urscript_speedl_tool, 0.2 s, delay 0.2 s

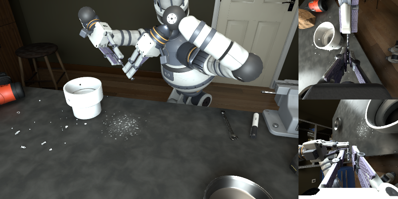R -118 290 734, 56 50 -66, -53 83 18, 20. L -67 319 683, -61 79 8, 56 36 74, 5. Camera 460, 0 54 84, 100 0 0

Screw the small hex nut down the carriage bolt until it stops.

speedl(in_tool([0.001, 0.002, 0.003, -0.01, -0.03, 2.17]), a=5) # right
rq_move(254) # right
speedl(in_tool([0.000, 0.000, 0.000, 0.00, 0.00, 0.00]), a=5) # left
rq_move(255) # left
